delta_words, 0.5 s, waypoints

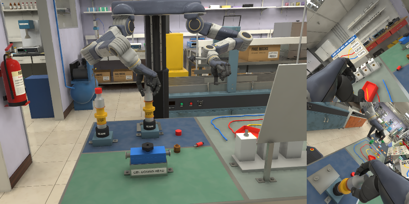R -32 288 1042, 0 100 0, 95 0 33, 30, tips 15 26 124, 23 71 125, 6 70 125, -10 43 56, -22 42 51. L 303 275 1128, 8 85 -51, -12 52 85, 34, tips 16 -13 109, 15 -81 110, 6 -44 74, -9 -40 66, -21 -39 59. Base. Camera 488, -1 30 95, 100 3 0

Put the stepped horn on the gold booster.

R down 3 cw 34 close 15t502527491i499486496m500488496r500500500l500500500 L right 0 open 1t500500500i500500500m500500500r500501500l500500499 B500500500
